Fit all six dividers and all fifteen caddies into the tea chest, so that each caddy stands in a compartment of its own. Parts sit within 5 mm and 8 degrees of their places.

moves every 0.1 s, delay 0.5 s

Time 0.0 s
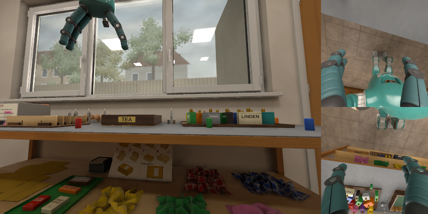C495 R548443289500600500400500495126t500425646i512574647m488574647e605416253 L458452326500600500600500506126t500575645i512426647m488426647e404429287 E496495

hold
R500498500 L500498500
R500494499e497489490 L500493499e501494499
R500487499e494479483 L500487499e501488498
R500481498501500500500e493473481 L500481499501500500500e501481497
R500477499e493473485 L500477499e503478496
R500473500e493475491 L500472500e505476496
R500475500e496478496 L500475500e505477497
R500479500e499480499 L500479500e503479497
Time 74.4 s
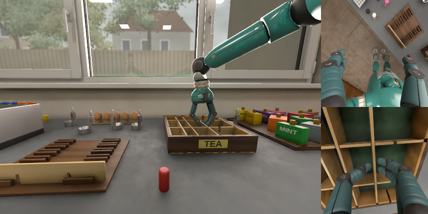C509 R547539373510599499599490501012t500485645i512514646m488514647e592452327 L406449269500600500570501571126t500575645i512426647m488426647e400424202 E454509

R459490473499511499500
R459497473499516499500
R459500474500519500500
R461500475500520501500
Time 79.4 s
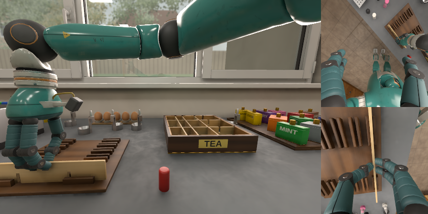C509 R440539306500600491503491400000t500491644i512507646m488507646e510470337 L406448269500600500570501571126t500575645i512426647m488426647e400424202 E454509

R509452504
R517455509500499500500
R529468516500497500500
R539482523500494499500e539487511
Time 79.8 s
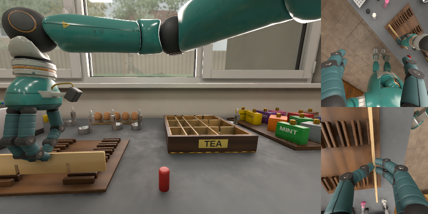C509 R440532306500600491503491400000t500492644i512507646m488507646e510467337 L406448269500600500570501571126t500575645i512426647m488426647e400424202 E454509

R543493525500489499500
R543498525500485499500
R542501525500483499500
R541501524500482499500
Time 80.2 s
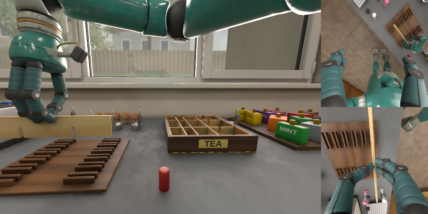C509 R445513309500600491504491400000t500492644i512507646m488507646e515458338 L406448269500600500570500571126t500575645i512426647m488426647e400424202 E454509

R541500524500482499500
R541500524500482499500
R541500523500481499500
R541500523501481500500
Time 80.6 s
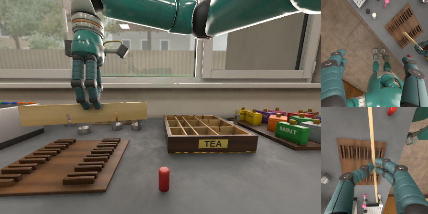C509 R464510319502600492521491403000t500492644i512507646m488507646e533455342 L406449269500600500570500571126t500575645i512426647m488426647e400424202 E454509

R542500524501481500500
R541500524500482499500
R541500524500482499500
R541500524501481499500
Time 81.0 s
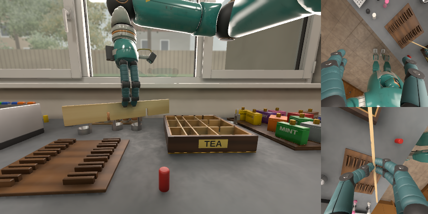C509 R482510330505600492546491412000t500492644i512507646m488507646e551455343 L406448269500600500570500571126t500575645i512426647m488426647e400424202 E454509

R541500524501481500500
R541500523501481500500
R541500524501481499500
R541500524501481499500
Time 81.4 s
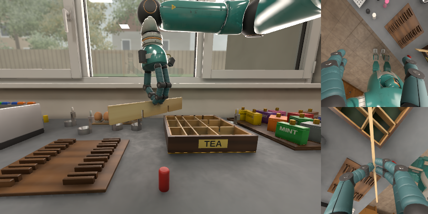C509 R499510340507600495568491427000t500492644i512507646m488507646e568454340 L406448269500600500570500571126t500575645i512426647m488426647e400424202 E454509

R541500524500482500500
R541500524500482500500
R542500524501481500500
R541500523501481500500e519496482
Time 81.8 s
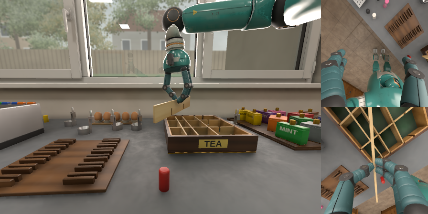C509 R518510350508600498586492449000t500492644i512507646m488507646e583451332 L406448269500600500570500571126t500575645i512426647m488426647e400424202 E454509

R542500524501482500500
R540502524501485500500
R533512519501490499500
R523521513501494499500
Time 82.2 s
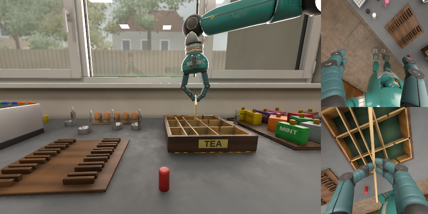C509 R535510360509600501596492473000t500492644i512507646m488507646e594448324 L406448269500600500570500571126t500575645i512426647m488426647e400424202 E454509

R513525508
R505523504500499500500
R500514501
hold
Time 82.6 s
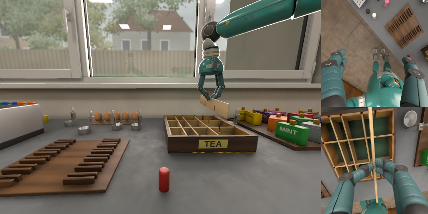C509 R553511370508600504600492497000t500492644i512507646m488507646e601446317 L406449269500600500570500571126t500575645i512426647m488426647e400424202 E454509

hold
hold
R500500500
hold
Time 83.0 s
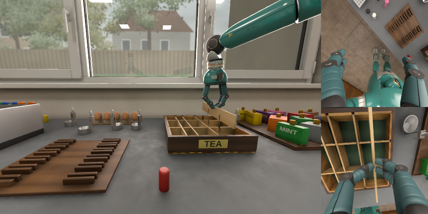C509 R558521373509600504600491501000t500492644i512507646m488507646e602446316 L406449269500600500570501571126t500575645i512426647m488426647e400424202 E454509

hold
hold
Rt500527483i500476486m500476487
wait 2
R500504500500501499500
R500507501500501498500
R500508501
R500506500500500499500
R500505500
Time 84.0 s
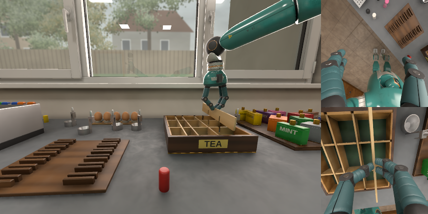C509 R558522373509600504600491501000t500492644i512507646m488507646e602446316 L406449269500600500570501571126t500575645i512426647m488426647e400424202 E454509

R500505500
R500505499
R500504498499500500500
R500504499498500500500
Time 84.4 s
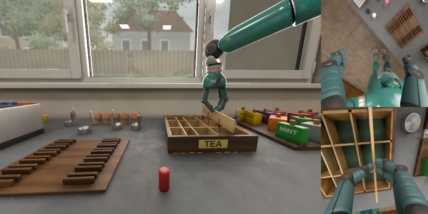C509 R558524373511599504599489500000t500492644i512507646m488507646e601446317 L406449269500600500570501571126t500575645i512426647m488426647e400424202 E454509

R500505501498500500500
R500507501498500500500
R500508501498500500500
R500510501
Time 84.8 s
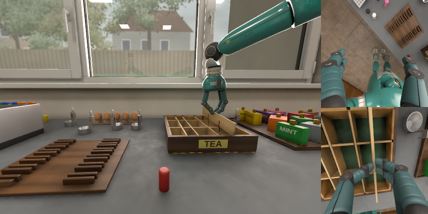C509 R558526373511599504599489500000t500492644i512507646m488507646e600447318 L406449269500600500570501571126t500575645i512426647m488426647e400424202 E454509

R500513501
R500515501
R500516500
R500513500
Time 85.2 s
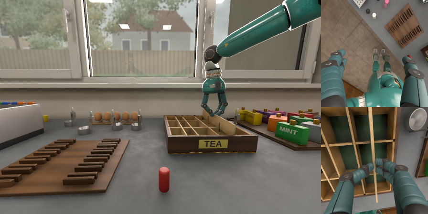C509 R558529373511599501599489500000t500492644i512507646m488507646e599447319 L406449269500600500570501571126t500575645i512426647m488426647e400424202 E454509

R500510500t500521488i500482490m500482490
R500505500t500507497i500493497m500493497
Rt500499500i500501500m500501500
R500500500t500498500i500502500m500502500
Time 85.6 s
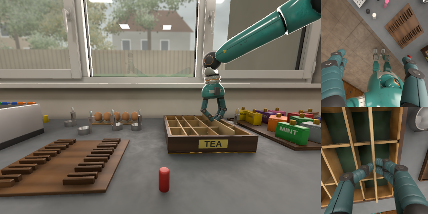C509 R558535373511599500599489500000t500492644i512507646m488507646e598448321 L406449269500600500570501571126t500575645i512426647m488426647e400424202 E454509

Rt500497500i500503500m500503500
hold
Ri500502500m500502500
Rt500499500i500503500m500503500
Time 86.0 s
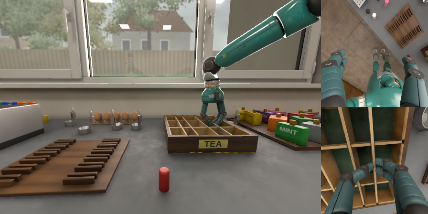C509 R558538373511599500599489500000t500491644i512508646m488508646e597449322 L406449269500600500570501571126t500575645i512426647m488426647e400424202 E454509

Rt500498500i500503500
Rm500502500
Rt500498501
hold
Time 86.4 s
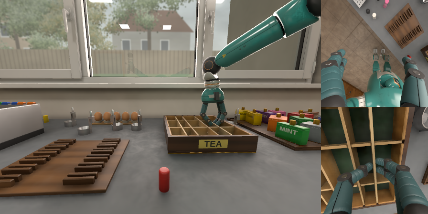C509 R558538373511599500599489500006t500487645i512511646m488511646e597449322 L406449269500600500570501571126t500575645i512426647m488426647e400424202 E454509

Ri500501501
R500498500t500497500i500503500m500503500
R500491500i500503500
R500481500
R500470500
R500463500
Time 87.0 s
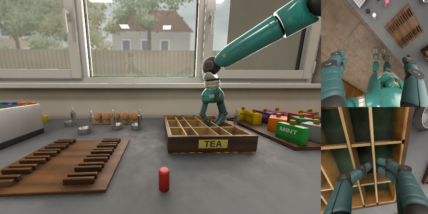C509 R558538373511599500599489500012t500485645i512514646m488514646e597449322 L406449269500600500570501571126t500575645i512426647m488426647e400424202 E454509

R500463500499500500500
R500469500
R500482500
hold
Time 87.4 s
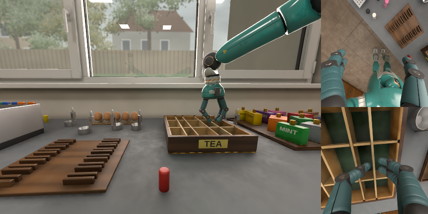C509 R558533373511599501599489500017t500482645i512516646m488516646e598448321 L406449269500600500570501571126t500575645i512426647m488426647e400424202 E454509

R500500500
hold
B500499499
B497496492
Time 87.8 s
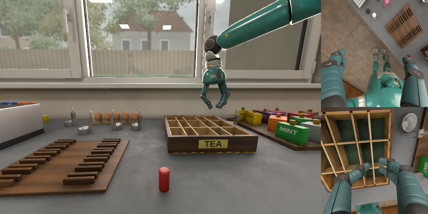C509 R558518373511599500599489500018t500482645i512517646m488516646e600446318 L406449269500600500570501571126t500575645i512426647m488426647e400424202 E454509

B493490480
B489482465
B485476452
B481472443
B479469438
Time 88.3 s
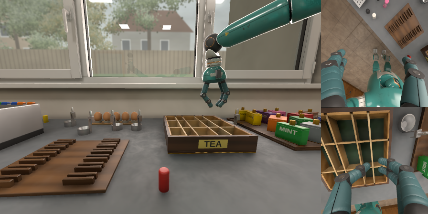C509 R558518373511599500599489500018t500482645i512517646m488516646e600446318 L406449269500600500570500571126t500575645i512426647m488426647e400424202 E454509

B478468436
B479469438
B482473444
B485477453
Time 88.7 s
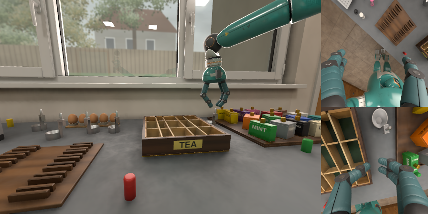C509 R558518373511599500599489500018t500482645i512517646m488516646e596446319 L406449269500600500570500571126t500575645i512426647m488426647e399424199 E454509

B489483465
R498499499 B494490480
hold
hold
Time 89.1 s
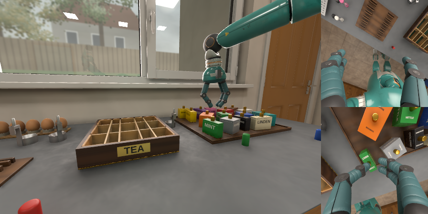C509 R558518373511599500599489500018t500482645i512517646m488516646e596446319 L406449269500600499570501571126t500575645i512426647m488426647e398424199 E454509

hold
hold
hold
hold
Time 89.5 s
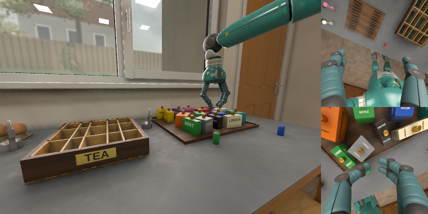C509 R558518373510599500599490500018t500482645i512517646m488516646e599446318 L406448269499600499570501571126t500575645i512426647m488426647e399424202 E454509

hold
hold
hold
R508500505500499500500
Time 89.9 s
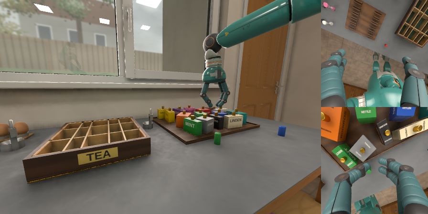C509 R558518373511599500599489500018t500482645i512517646m488516646e600446318 L406449269500600500570501571126t500575645i512426647m488426647e400424202 E454509

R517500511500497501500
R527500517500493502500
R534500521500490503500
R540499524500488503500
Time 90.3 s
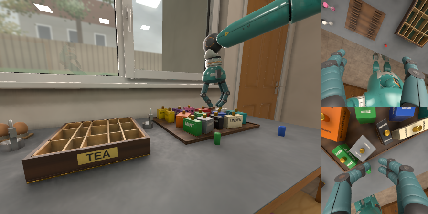C509 R558518373511599500599489500018t500482645i512517646m488516646e600446318 L406449269500600500570500571126t500575645i512426647m488426647e400424202 E454509

R542499525500487503500
R540500525500487503500
R536500523500488502500
R528500518501492501500
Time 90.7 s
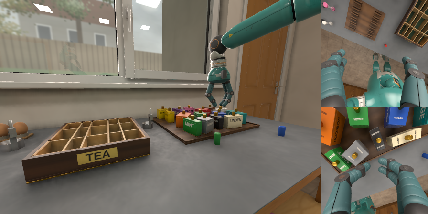C509 R566518379509600500599491508018t500482645i512517646m488516646e601445317 L406449269500600500570500571126t500575645i512426647m488426647e400424202 E454509

R520500513501496501500
R510500506
R503500502500499500500
R500501500
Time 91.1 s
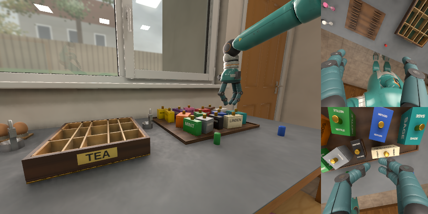C509 R584518389504600500597496525018t500482645i512517646m488516646e601446317 L406449269500600500570500571126t500575645i512426647m488426647e400424202 E454509

hold
hold
hold
hold
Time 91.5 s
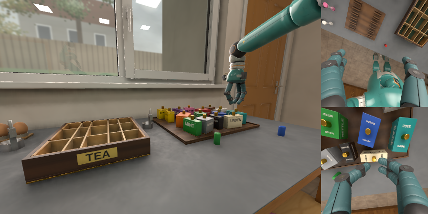C509 R591518393503600501595497531018t500482645i512517646m488516646e599447319 L406449269500600500570501571126t500575645i512426647m488426647e400424202 E454509

R499509498500501500500
R499518497
R499523497
R500522498500501500500t500504500i500496500m500497500
R500518498m500496500
R500513499t500504500i500496500m500496500
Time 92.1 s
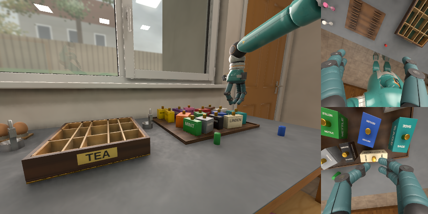C509 R591518393503600501595497531018t500482645i512517646m488516646e599447319 L406449269500600500570501571126t500575645i512426647m488426647e400424202 E454509

R500507500t500504500i500495500m500496500
Rt500504500m500496500
Rt500504500i500495500m500496500
R500500500t500499500i500501500m500495500
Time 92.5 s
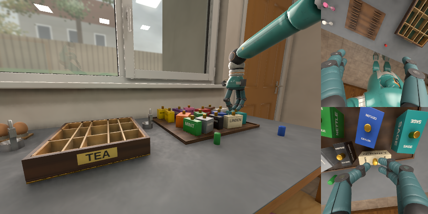C509 R591527392503600501595497530016t500483645i512516646m488516646e599448320 L406449269500600500570501571126t500575645i512426647m488426647e400424202 E454509

Rt500504498i500497498m500498499
Rt500508496i500494497m500496498
hold
hold
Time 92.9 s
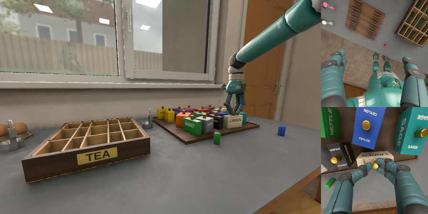C509 R591530392503600501595497530007t500487645i512512647m488511646e598449321 L406449269500600500570501571126t500575645i512426647m488426647e400424202 E454509

R500489500i500494498
R500475500
R501461500
R499452499e506497493
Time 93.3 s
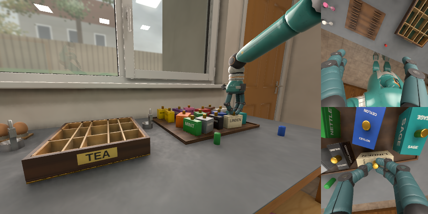C509 R591530392503600501595497530005t500488645i512511646m488509646e598449321 L406449269500600500570501571126t500575645i512426647m488426647e400424202 E454509

R490451497t500508497i500493497m500495498
R480456494t500509496i500492497m500494497
R465471490499502500500i500491497
R453486486499505500500
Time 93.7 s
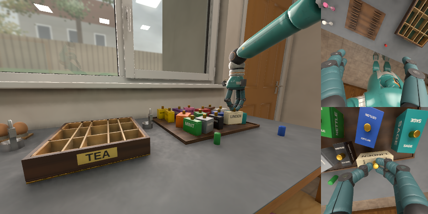C509 R591523392503600501595497530004t500489645i512511646m488509646e599448320 L406449269500600500570501571126t500575645i512426647m488426647e400424202 E454509

R446495485499510500500
R446498485499514500500
R446500484500516501500
R446500484500517501500
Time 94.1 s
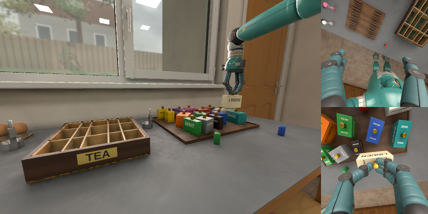C509 R585504391503600501596497529004t500489645i512511646m488509646e601446317 L406449269500600500570501571126t500575645i512426647m488426647e400424202 E454509

R446500485499517501500
R446500485499517502500
R446500485500517502500
R445499484500518501500
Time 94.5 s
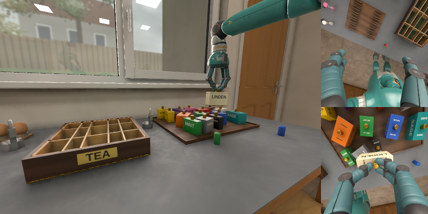C509 R562502384503600500599497514004t500489645i512510646m488509646e599446319 L406449269500600499570501571126t500575645i512426647m488426647e400424202 E454509

R446499485500518501500
R446500485500517501500e470507519
R447500485500517501500e468504517
R446499485500517501500
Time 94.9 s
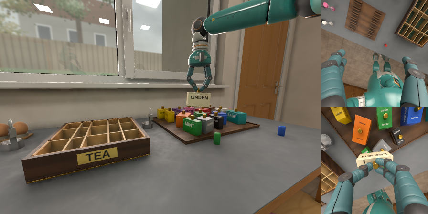C509 R539502378501600500599499489003t500489645i512510646m488509646e593448325 L406449269500600500570501571126t500575645i512426647m488426647e400424202 E454509

R446500484500518501500
R446500484500518501500
R446499485501518501500
R447499485501517501500
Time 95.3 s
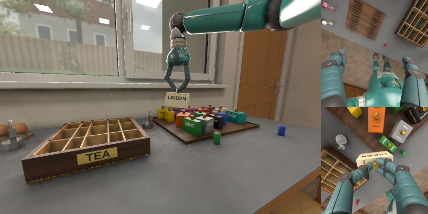C509 R515502371500600500593500464003t500489645i512510646m488509646e582452334 L406449269500600500570501571126t500575645i512426647m488426647e400424202 E454509

R446499485501517501500
R446500485501517501500
R446500484501517501500
R446500484500517501500e448499495
